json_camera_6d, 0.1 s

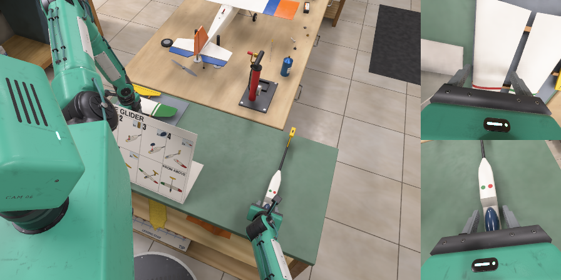R 210 249 1095, 27 -12 95, 92 32 -22, 54. L -347 -95 1336, 0 58 81, 39 -75 54, 93. Base. Camera 1065, 0 -58 -81
{"right": {"position": [0.210, 0.249, 1.095], "rotation": [0.277, -0.939, -0.203, 0.921, 0.320, -0.223], "gripper": 0.054}, "left": {"position": [-0.347, -0.095, 1.336], "rotation": [-0.921, -0.320, 0.225, 0.391, -0.748, 0.536], "gripper": 0.093}, "base": [0.000, 0.000, 0.000]}

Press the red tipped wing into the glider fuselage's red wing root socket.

{"right": {"position": [0.213, 0.248, 1.106], "rotation": [0.278, -0.939, -0.202, 0.920, 0.321, -0.224], "gripper": 0.054}, "left": {"position": [-0.347, -0.090, 1.344], "rotation": [-0.921, -0.320, 0.224, 0.390, -0.748, 0.537], "gripper": 0.093}, "base": [0.000, 0.000, 0.000]}
